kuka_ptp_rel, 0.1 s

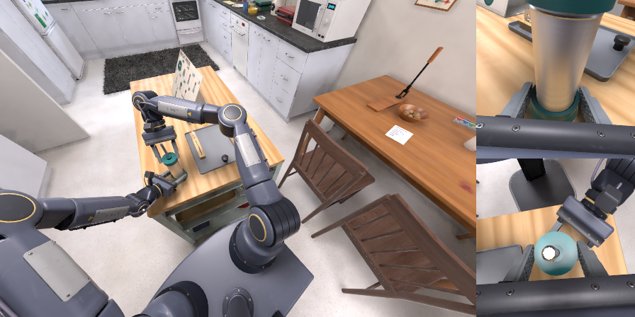R joints 12 69 66 56 132 -111 -116, 512 -79 155, -47 17 -87, 34 94 0, 59. L joints -6 60 3 107 118 39 3, 511 -77 28, 39 -83 -41, -91 -42 0, 65. Torso joints 455. Base. Camera 30 -48 680, 45 -38 -81, -64 -77 0

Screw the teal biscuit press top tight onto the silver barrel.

R: PTP_REL {A1 1.29, A2 -0.63, A3 0.23, A4 1.45, A5 1.02, A6 2.02, A7 3.69}
R: GRIP(49.1)
L: GRIP(55.3)
